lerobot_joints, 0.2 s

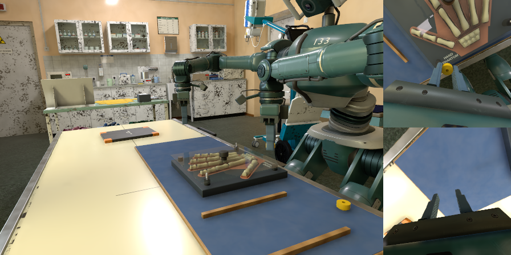R joints 99 64 -103 107 92 -84 63, 436 -315 849, 0 0 -100, 35 94 0, 40. L joints 88 33 -95 127 -94 87 49, 321 86 826, -1 1 -100, -70 -72 0, 24. Torso joints 290. Base. Camera 783 657 1034, -35 -91 -21, -93 37 -4
{"right_j1.pos": 99.2, "right_j2.pos": 64.4, "right_j3.pos": -102.9, "right_j4.pos": 107.0, "right_j5.pos": 92.3, "right_j6.pos": -84.4, "right_j7.pos": 62.6, "right_grip.pos": 36, "left_j1.pos": 88.4, "left_j2.pos": 33.5, "left_j3.pos": -95.0, "left_j4.pos": 126.6, "left_j5.pos": -94.2, "left_j6.pos": 86.6, "left_j7.pos": 49.1, "left_grip.pos": 22, "t1.pos": 290.2, "forward.pos": 0.0, "left.pos": 0.0, "turn_left.pos": 0.0}

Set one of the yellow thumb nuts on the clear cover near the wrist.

{"right_j1.pos": 99.1, "right_j2.pos": 64.4, "right_j3.pos": -103.0, "right_j4.pos": 106.9, "right_j5.pos": 92.3, "right_j6.pos": -84.2, "right_j7.pos": 62.5, "right_grip.pos": 36, "left_j1.pos": 87.8, "left_j2.pos": 21.5, "left_j3.pos": -94.4, "left_j4.pos": 119.0, "left_j5.pos": -94.1, "left_j6.pos": 86.6, "left_j7.pos": 53.4, "left_grip.pos": 17, "t1.pos": 290.8, "forward.pos": 0.0, "left.pos": 0.0, "turn_left.pos": 0.0}
